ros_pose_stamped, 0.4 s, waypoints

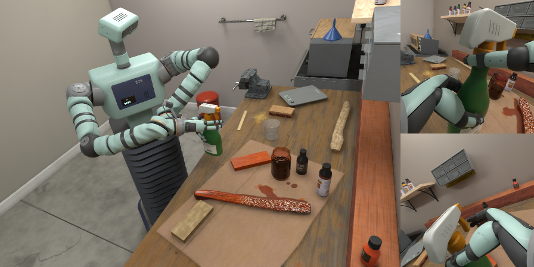R 513 181 247, -41 86 -31, 90 43 -1, 78, tips 13 -5 105, 17 87 105, 3 84 105. L 495 181 157, 82 15 -55, 18 -98 0, 45, tips 14 -11 105, 17 -69 105, 2 -68 105. Camera 1293 -166 783, -77 29 -57, 45 88 -15
right_pose: {position: {x: 0.5131, y: 0.1810, z: 0.2466}, orientation: {x: -0.433, y: -0.683, z: -0.312, w: 0.500}}
right_gripper: {position: 0.0777}
right_thumb: {thumb_x: 0.0134, thumb_y: -0.0046, thumb_z: 0.1046}
right_index: {index_x: 0.0170, index_y: 0.0875, index_z: 0.1048}
right_middle: {middle_x: 0.0034, middle_y: 0.0839, middle_z: 0.1051}
left_pose: {position: {x: 0.4949, y: 0.1815, z: 0.1573}, orientation: {x: -0.876, y: -0.079, z: -0.474, w: 0.043}}
left_gripper: {position: 0.0455}
left_thumb: {thumb_x: 0.0136, thumb_y: -0.0105, thumb_z: 0.1046}
left_index: {index_x: 0.0172, index_y: -0.0691, index_z: 0.1055}
left_middle: {middle_x: 0.0024, middle_y: -0.0681, middle_z: 0.1054}

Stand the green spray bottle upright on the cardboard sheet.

right_pose: {position: {x: 0.5216, y: 0.1643, z: 0.2500}, orientation: {x: -0.432, y: -0.683, z: -0.312, w: 0.500}}
right_gripper: {position: 0.0736}
right_thumb: {thumb_x: 0.0129, thumb_y: -0.0054, thumb_z: 0.1039}
right_index: {index_x: 0.0173, index_y: 0.0836, index_z: 0.1047}
right_middle: {middle_x: 0.0034, middle_y: 0.0830, middle_z: 0.1050}
left_pose: {position: {x: 0.4944, y: 0.1815, z: 0.1586}, orientation: {x: -0.876, y: -0.080, z: -0.474, w: 0.043}}
left_gripper: {position: 0.0309}
left_thumb: {thumb_x: 0.0166, thumb_y: -0.0395, thumb_z: 0.0976}
left_index: {index_x: 0.0174, index_y: -0.0469, index_z: 0.1013}
left_middle: {middle_x: 0.0027, middle_y: -0.0596, middle_z: 0.1036}
